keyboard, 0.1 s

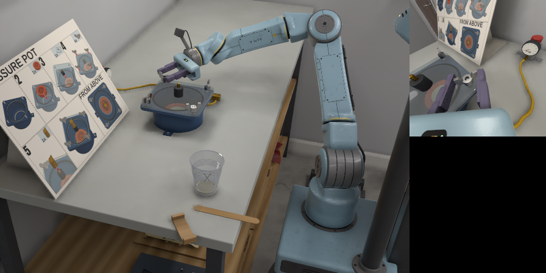R -106 632 1307, -83 19 -52, -54 -5 84, 40. Camera 732, 2 55 84, 100 -3 0

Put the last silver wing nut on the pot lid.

> z15
